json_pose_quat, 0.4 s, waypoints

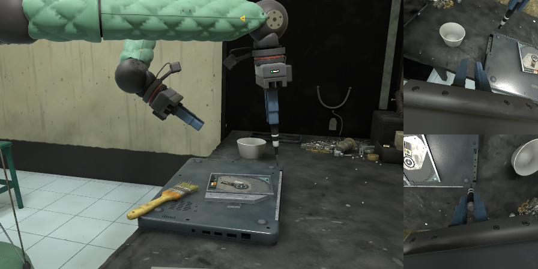R 1104 -39 138, 11 2 -99, -28 96 -1, 14. L 911 22 99, 81 11 -58, 14 -99 0, 16. Camera 1162 -846 292, -26 94 -24, 96 27 0
{"right": {"position": [1.104, -0.039, 0.138], "rotation": [0.055, -0.140, 0.989, 0.003], "gripper": 0.014}, "left": {"position": [0.911, 0.022, 0.099], "rotation": [0.032, -0.885, -0.062, -0.460], "gripper": 0.016}}

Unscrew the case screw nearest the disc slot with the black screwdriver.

{"right": {"position": [1.105, -0.040, 0.135], "rotation": [0.049, -0.573, 0.817, -0.038], "gripper": 0.000}, "left": {"position": [0.912, 0.022, 0.098]}}
